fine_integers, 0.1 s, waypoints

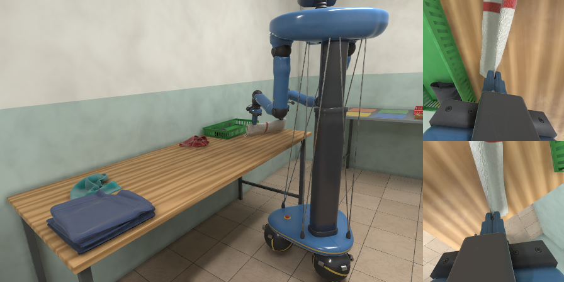R 520 -2 112, 19 6 -98, 93 29 20, 5. L 436 263 112, 18 6 -98, -94 -29 -19, 4. Base. Camera -1434 937 505, 95 -17 -26, -19 -98 -5
51985,-181,11178,17832,24284,2447,500,43586,26261,11175,-24026,17673,-1714,387,0,0,0

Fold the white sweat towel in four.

49271,-1000,9514,17483,23808,3350,675,40827,25437,9458,-23888,17377,-2030,53,-12,-18,3
